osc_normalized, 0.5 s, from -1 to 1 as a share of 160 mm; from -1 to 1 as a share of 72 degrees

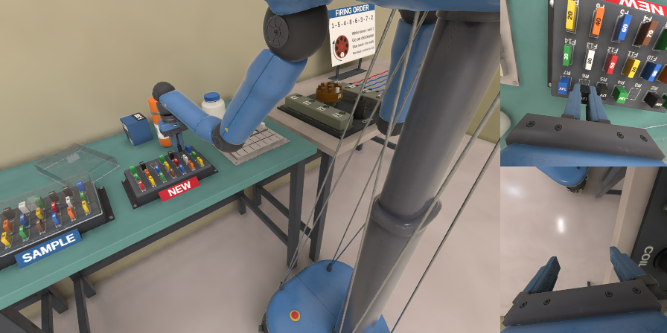R 212 -555 47, 0 0 -100, 97 24 0, 94. L 594 338 83, 1 0 -100, 0 100 0, 15. Base. Camera -300 568 614, 68 -42 -60, -56 -82 -6

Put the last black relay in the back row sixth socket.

[0.000, 0.000, 0.000, 0.000, 0.000, 0.000, -1.00, -0.004, -0.001, -0.111, 0.000, 0.000, 0.000, 1.00, 0.000, 0.000, 0.000]
